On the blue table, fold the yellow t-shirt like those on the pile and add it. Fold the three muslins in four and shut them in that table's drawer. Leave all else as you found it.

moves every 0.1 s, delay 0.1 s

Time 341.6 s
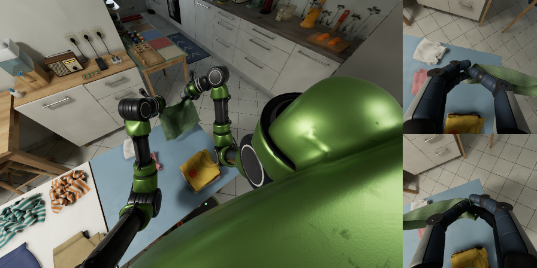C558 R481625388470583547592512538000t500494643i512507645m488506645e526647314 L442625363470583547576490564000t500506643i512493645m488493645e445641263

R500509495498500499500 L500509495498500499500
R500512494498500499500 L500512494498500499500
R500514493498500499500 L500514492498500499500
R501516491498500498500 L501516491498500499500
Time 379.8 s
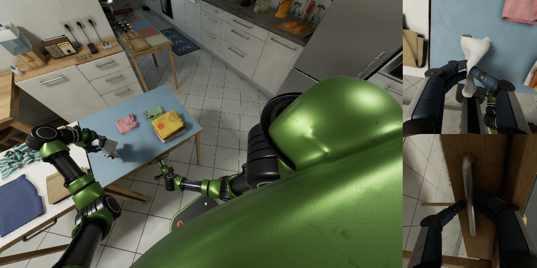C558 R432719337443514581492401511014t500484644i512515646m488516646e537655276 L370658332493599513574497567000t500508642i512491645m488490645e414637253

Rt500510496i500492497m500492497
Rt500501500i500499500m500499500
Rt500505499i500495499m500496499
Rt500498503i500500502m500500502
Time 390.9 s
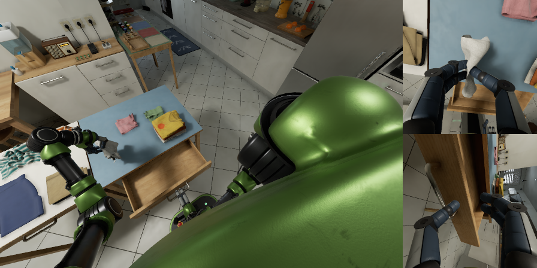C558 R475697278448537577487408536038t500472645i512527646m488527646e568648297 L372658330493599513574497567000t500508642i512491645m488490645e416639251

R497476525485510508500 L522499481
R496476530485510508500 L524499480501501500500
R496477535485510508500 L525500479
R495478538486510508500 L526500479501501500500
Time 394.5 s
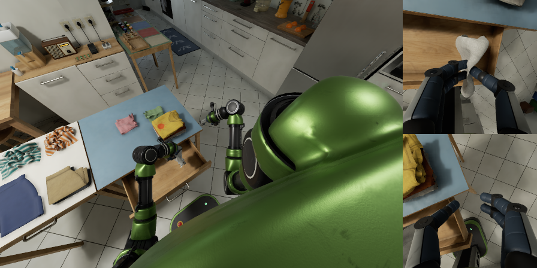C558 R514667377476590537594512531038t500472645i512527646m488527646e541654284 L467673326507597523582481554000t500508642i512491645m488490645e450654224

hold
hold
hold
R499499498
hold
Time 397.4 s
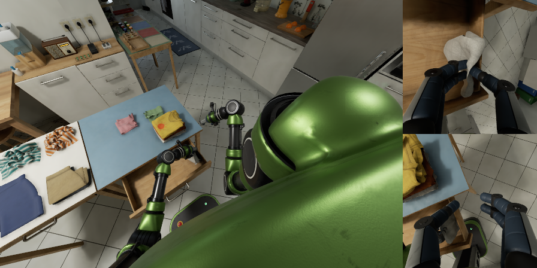C558 R514666377477590537594512531038t500472645i512527646m488527646e541654283 L488700340527591532580461544000t500508642i512491645m488491645e452653228

L488515491499500500500
L486515490
L485515489498500501500
L484515489
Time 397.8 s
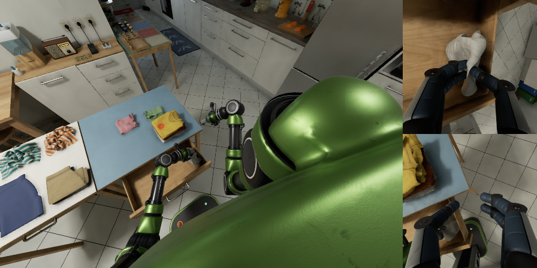C558 R514667377476590537594512531038t500472645i512527646m488527646e541654283 L484705337527591532580461545000t500508642i512491645m488491645e451654226

L484514488498499501500
L484514488
L485513488498499502500
L485513489497500503500
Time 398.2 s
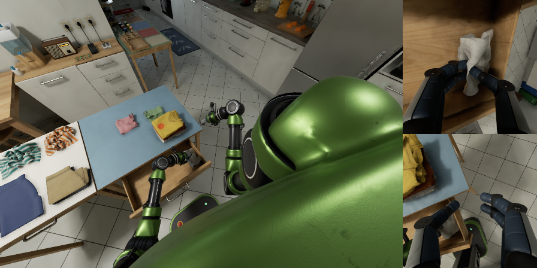C558 R514667377477590537594512531038t500472645i512527646m488527646e542654283 L479710333526592530580462546000t500508642i512491645m488491645e451654223

L484513489496500505500
L484513488496500505500
L484513488496499505500
L485512488496499504500
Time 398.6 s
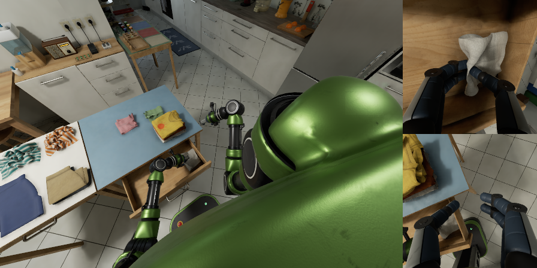C558 R514667377477590537594512531038t500472645i512527646m488527646e542654283 L474714330521594526582468547000t500508642i512491645m488491645e451654222

L486511489495499505500
L487509490495499505500
L489508492496499505500
L491506494496499504500
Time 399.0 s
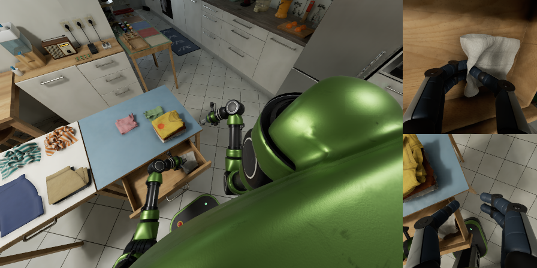C558 R514666377477590537594512531038t500472645i512527646m488527646e542654284 L469718327516596521583475550000t500508642i512491645m488491645e450654221

L495504496
hold
hold
hold
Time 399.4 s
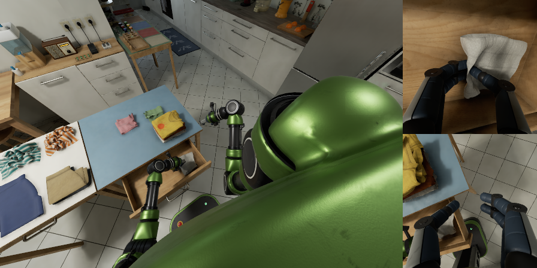C558 R514667377477590537594512531038t500472645i512527646m488527646e542654283 L467720325513597518583479551000t500508642i512491645m488491645e450654221

L500499499
L499499499499500501500t500495498m500505498
L499500498498500503500t500501501i500500501m500501500
L498501498497500505500t500510502i500491501m500492501
L497502497497500506500t500513503i500489502m500490502
L495501496496499507500t500513502i500489501m500489501
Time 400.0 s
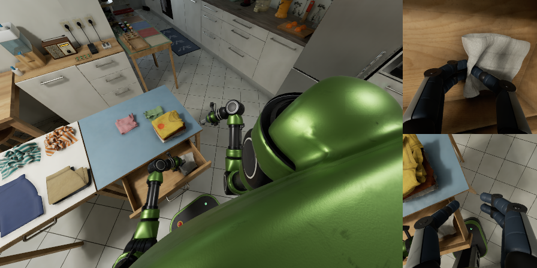C558 R514667377477590537594512531038t500472645i512527646m488527646e542654283 L467720325510598516584483552009t500513644i512487646m488487646e450654222

L494500495496499507500t500510501i500491501m500491501
L493499495495499507500t500507500i500493500m500492500
L493499494496499506500t500506500i500494500m500493500
L494499495497500505500m500496500
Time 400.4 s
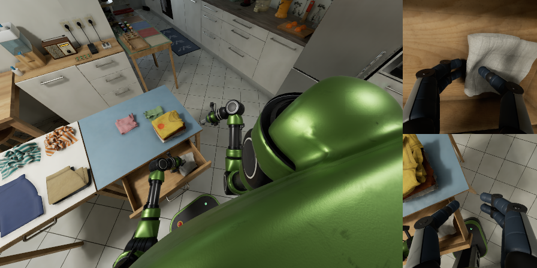C558 R514666377477590537594512531038t500472645i512527646m488527646e542654283 L464720324502599511584492553032t500525645i512476647m488476647e451654222

hold
hold
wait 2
L497499497499500502500
L494500495498499503500
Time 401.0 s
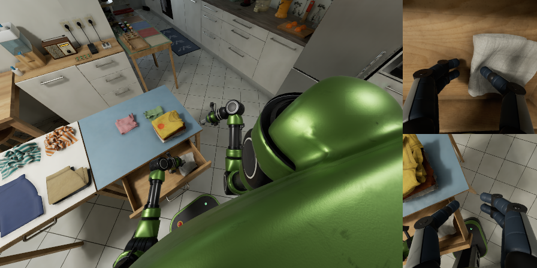C558 R514667377477590537594512531038t500472645i512527646m488527646e542654283 L463720323498600509585496553038t500528645i512473647m488474647e451654223

L491500493498499503500
L489500492
L487498491
L486496490
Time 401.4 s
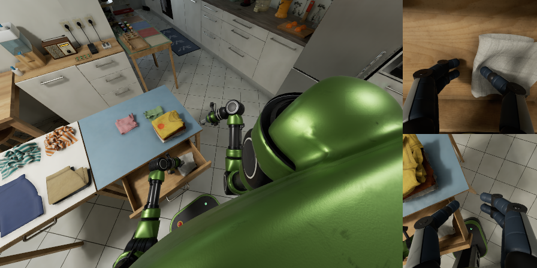C558 R514667377477590537594512531038t500472645i512527646m488527646e542654283 L461720321495600507584500554038t500528645i512473647m488474647e451654222

L486490490501500501500
L488485491502500501500
L491480493503500502500
L493478494503499502500
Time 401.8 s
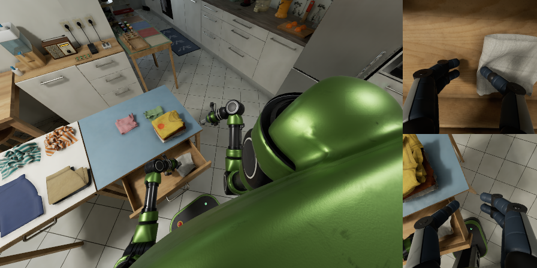C558 R514667377477590537594512531038t500472645i512527646m488527646e542654283 L456718319495600508584500554038t500528645i512473647m488474647e450654218

L494473495503498502500
L494469495503498502500
L493465495503498502500
L492463494503498502500
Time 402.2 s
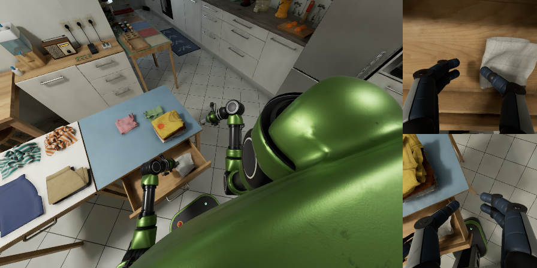C558 R514667377477590537594512531038t500472645i512527646m488527646e542654284 L454710317493599512583500555038t500528645i512473647m488474647e451655215

L491464494503497502500
L490465493503497502500
L488468494503498501500
L485469496504498501500
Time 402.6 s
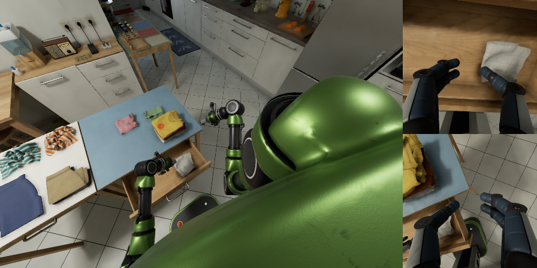C558 R514667377477590537594512531038t500472645i512527646m488527646e542654284 L451698315490598515582500558038t500528645i512473647m488474647e451655212

L480470498504498501500
L475470500503497502500
L470470503503497502500
L467471505503498502500
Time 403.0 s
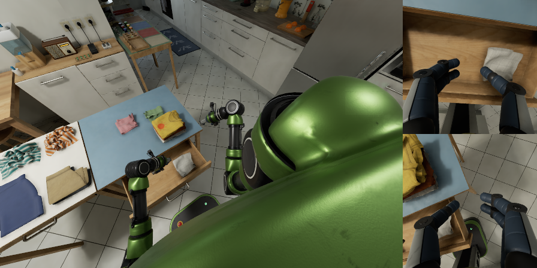C558 R514666377477590537594512531038t500472645i512527646m488527646e542654284 L445688315489598519580498560038t500528645i512473647m488474647e451655211

L466472506503498502500
L466474506503498502500
L468476507504497502500
L470478506
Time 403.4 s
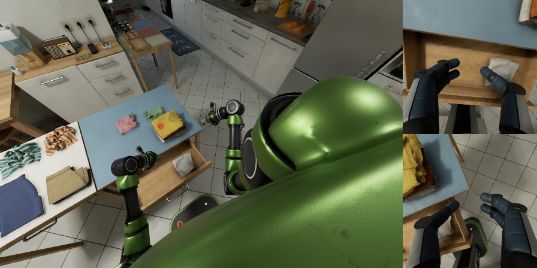C558 R514667377477590537594512531038t500472645i512527646m488527646e542654284 L434679317486597522579497562038t500528645i512473647m488474647e450655216

L475482505503497501500
L480485504503498501500
L488491502503498501500
hold
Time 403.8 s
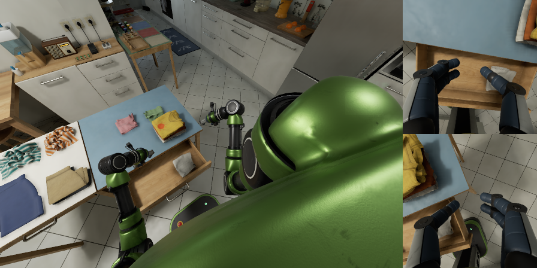C558 R514666377477590537594512531038t500472645i512527646m488527646e542654284 L425673319484596525577496564038t500528645i512473647m488474647e448654220

hold
hold
L500499499
hold
B503500500
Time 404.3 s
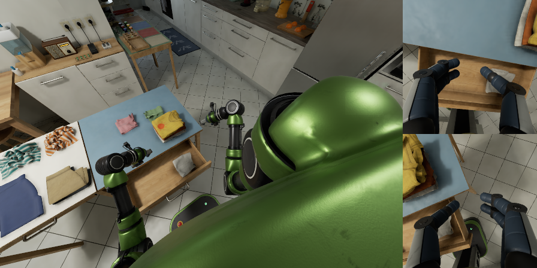C558 R514666377477590537594512531038t500472645i512527646m488527646e542654284 L424671320483595526576496564038t500528645i512473647m488474647e448654220

B513500500
B526500500
B538500500
B547500500
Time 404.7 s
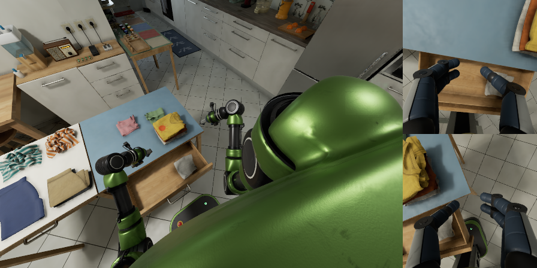C558 R509668378476590537594512531038t500472645i512527646m488527646e537657284 L419673321483595527576495565038t500528645i512473647m488474647e443657221

B553500500
B553500500
B548500500
B540500500
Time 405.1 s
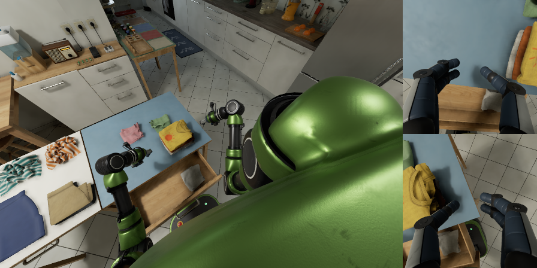C559 R510672374477590536594512531038t500472645i512527646m488527646e540660277 L420677316484595526576496564038t500528645i512473647m488474647e446660214

B529500500
B516500500
hold
hold
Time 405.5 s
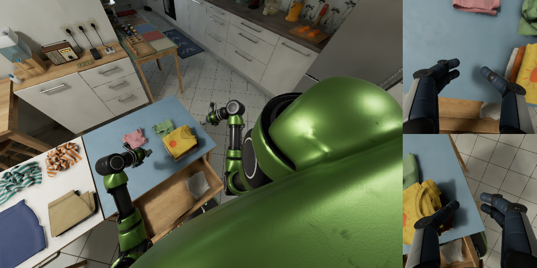C558 R512668375477590537595512530038t500472645i512527646m488527646e539655280 L421672318484595526577496564038t500528645i512473647m488474647e444655217

hold
hold
hold
hold
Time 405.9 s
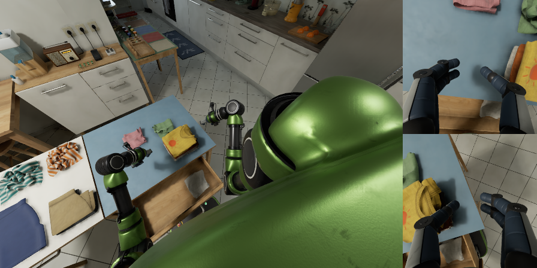C558 R510668377476590537594512532038t500472645i512527646m488527646e538656284 L420673319483595526575496565038t500528645i512473647m488474647e446656220

hold
hold
hold
hold
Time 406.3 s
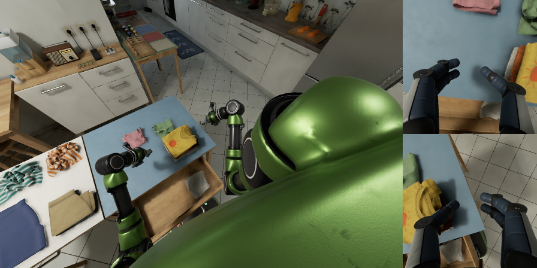C558 R513669377476590537594512531038t500472645i512527646m488527646e541656283 L423673319483595526576496565038t500528645i512473647m488474647e448656219

hold
hold
hold
R500499499
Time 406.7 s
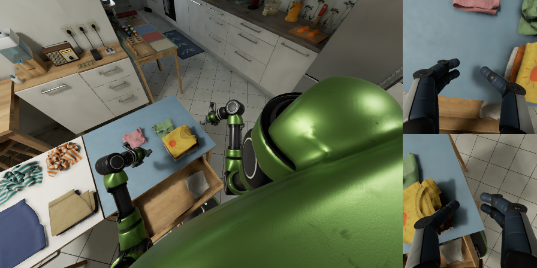C558 R513669377476590537594512531038t500472645i512527646m488527646e541656283 L423673319483595526576496565038t500528645i512473647m488474647e448656219

R496499500 L497499501
R488499504498499498500 L492500506499500499500
R478500508497498497500 L484500512497500498500
R468501512496498496500 L477501517496501498500
R460501514495498496500 L472501520496501498500
